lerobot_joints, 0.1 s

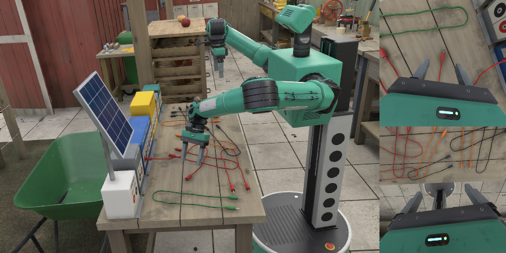R joints 123 40 -87 120 -56 98 -97, 403 -132 1171, 0 0 -100, 0 -100 0, 110. L joints 112 34 -124 109 78 -77 124, 601 227 916, 28 32 -90, 76 -65 1, 66. Torso joints 584. Base. Camera 687 1338 1610, -7 -90 -44, -99 12 -8
{"right_j1.pos": 123.1, "right_j2.pos": 40.1, "right_j3.pos": -86.9, "right_j4.pos": 119.8, "right_j5.pos": -55.7, "right_j6.pos": 97.9, "right_j7.pos": -97.2, "right_grip.pos": 100, "left_j1.pos": 112.0, "left_j2.pos": 34.4, "left_j3.pos": -124.1, "left_j4.pos": 109.4, "left_j5.pos": 77.9, "left_j6.pos": -77.3, "left_j7.pos": 124.5, "left_grip.pos": 60, "t1.pos": 584.0, "forward.pos": 0.0, "left.pos": 0.0, "turn_left.pos": 0.0}

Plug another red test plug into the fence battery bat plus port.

{"right_j1.pos": 123.0, "right_j2.pos": 40.1, "right_j3.pos": -86.9, "right_j4.pos": 119.8, "right_j5.pos": -55.8, "right_j6.pos": 97.8, "right_j7.pos": -97.2, "right_grip.pos": 100, "left_j1.pos": 111.0, "left_j2.pos": 33.9, "left_j3.pos": -125.6, "left_j4.pos": 108.5, "left_j5.pos": 76.8, "left_j6.pos": -75.6, "left_j7.pos": 124.8, "left_grip.pos": 24, "t1.pos": 584.3, "forward.pos": 0.1, "left.pos": 0.0, "turn_left.pos": 0.0}
